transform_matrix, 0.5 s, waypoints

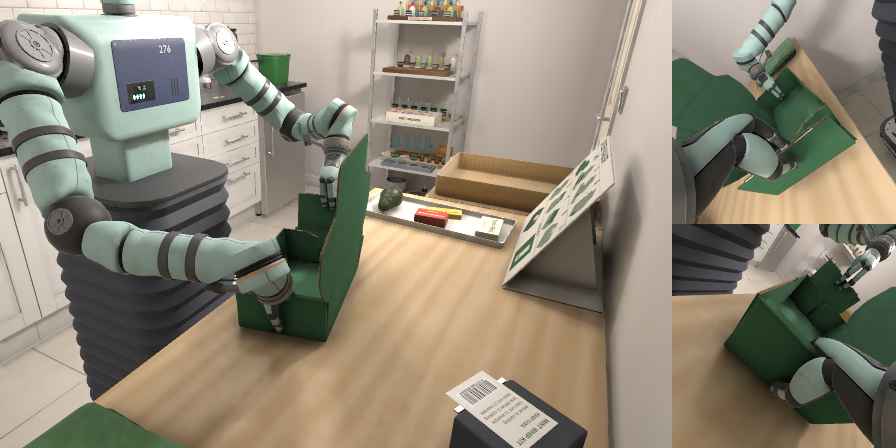R 466 -149 20, 0 1 -100, -18 98 1, 3, tips 12 32 103, 16 47 103, 4 49 103. L 395 161 130, 1 0 -100, -35 94 0, 0, tips 12 -33 104, 18 -41 104, 2 -44 105. Base. Camera 855 -722 528, -40 82 -41, 89 45 2
right matrix: -0.984 -0.178 0.004 0.466 -0.177 0.984 0.011 -0.149 -0.006 0.010 -1.000 0.020; gripper: 0.003; thumb: 0.012 0.032 0.103; index: 0.016 0.047 0.103; middle: 0.004 0.049 0.103
left matrix: -0.937 -0.350 0.008 0.395 -0.350 0.937 0.001 0.161 -0.008 -0.002 -1.000 0.130; gripper: 0.000; thumb: 0.012 -0.033 0.104; index: 0.018 -0.041 0.104; middle: 0.002 -0.044 0.105
base: 0.000 0.000 0.000

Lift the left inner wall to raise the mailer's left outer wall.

right matrix: -0.984 -0.179 -0.004 0.465 -0.179 0.984 0.021 -0.148 0.000 0.021 -1.000 0.015; gripper: 0.000; thumb: 0.017 0.060 0.087; index: 0.017 0.030 0.095; middle: 0.004 0.043 0.100
left matrix: -0.936 -0.351 0.007 0.395 -0.351 0.936 0.002 0.166 -0.007 -0.001 -1.000 0.144; gripper: 0.005; thumb: 0.012 -0.029 0.104; index: 0.018 -0.045 0.104; middle: 0.001 -0.048 0.105
